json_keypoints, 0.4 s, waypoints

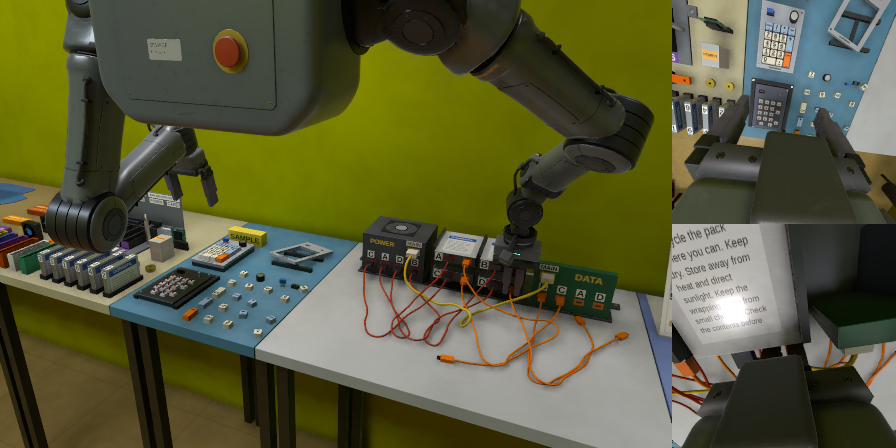R 499 -376 48, 14 0 -99, 0 -100 0, 13. L 306 350 224, 26 0 -97, 0 -100 0, 94. Base. Camera -580 -399 593, 86 37 -36, 40 -92 1
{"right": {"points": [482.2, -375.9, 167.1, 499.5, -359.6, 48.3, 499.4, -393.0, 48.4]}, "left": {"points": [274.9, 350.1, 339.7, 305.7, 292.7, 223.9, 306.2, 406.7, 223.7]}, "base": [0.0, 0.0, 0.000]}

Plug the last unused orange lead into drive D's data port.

{"right": {"points": [487.7, -375.3, 169.0, 504.8, -365.5, 50.2, 504.8, -385.8, 50.2]}, "left": {"points": [273.7, 350.2, 339.3, 304.4, 292.9, 223.4, 304.9, 406.9, 223.3]}, "base": [-0.4, 0.1, -0.001]}
